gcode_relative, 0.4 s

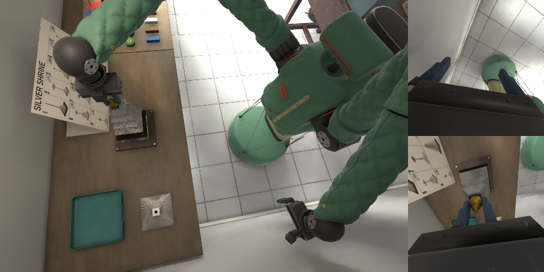R 899 -145 299, 0 0 -100, -98 22 0, 28. L 440 456 130, 0 0 -100, 0 -100 0, 110. Base. Camera 772 230 880, -19 -25 -95, -92 38 9

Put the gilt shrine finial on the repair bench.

T1 G91 G1 X0.0 Y0.0 Z0.0 A-0.1 B0.0 C46.7 S0.0
